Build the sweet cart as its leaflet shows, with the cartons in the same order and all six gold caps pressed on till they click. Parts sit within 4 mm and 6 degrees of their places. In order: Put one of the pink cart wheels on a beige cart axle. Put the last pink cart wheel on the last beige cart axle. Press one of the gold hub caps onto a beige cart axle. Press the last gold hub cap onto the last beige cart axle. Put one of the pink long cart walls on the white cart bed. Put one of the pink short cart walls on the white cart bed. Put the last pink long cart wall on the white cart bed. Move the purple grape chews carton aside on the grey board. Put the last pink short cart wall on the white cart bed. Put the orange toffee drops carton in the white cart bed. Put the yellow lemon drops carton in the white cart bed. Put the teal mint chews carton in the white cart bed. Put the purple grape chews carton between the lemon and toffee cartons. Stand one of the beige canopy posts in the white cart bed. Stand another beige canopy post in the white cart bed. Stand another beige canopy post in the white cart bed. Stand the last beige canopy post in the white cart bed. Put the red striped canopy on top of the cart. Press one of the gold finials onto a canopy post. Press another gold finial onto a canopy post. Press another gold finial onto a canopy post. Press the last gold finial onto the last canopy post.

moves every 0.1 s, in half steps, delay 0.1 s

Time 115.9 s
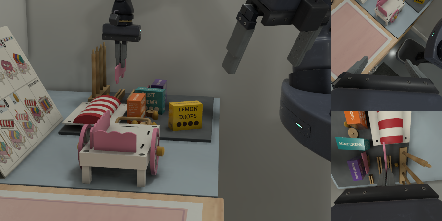C516 R469584646497600500401497510003e541496627 L539539429475589539584500554110e609458453

R524480393500500498500
R525484395
R524486391
R523488395
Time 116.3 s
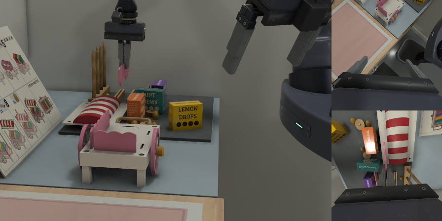C516 R474580623497600500401497510003e544485619 L539539429475589539584500554110e609458453

R522488393
R523488395498502498500
R524490391
R522490393
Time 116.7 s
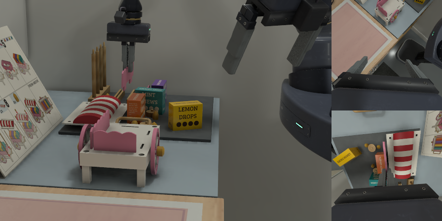C516 R479578596498600500401498511003e546479611 L539539429475589539584500554110e609458453

R523490395
R523492395
R524492391
R522492393500500498500
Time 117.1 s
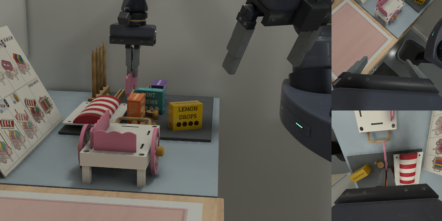C516 R483576573498600500401498511003e545476601 L539539429475589539584500554110e609458453

R522494393
R523494395
R524496393
R523498395
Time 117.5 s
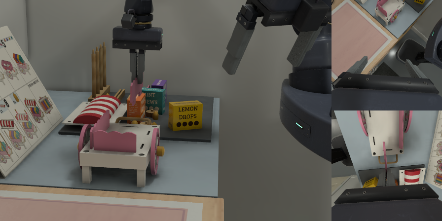C516 R488575550499600500401499511003e544475590 L539540429475589539584500554110e609458453

R523500395
R523504397
R520510406498500498500
R516518429
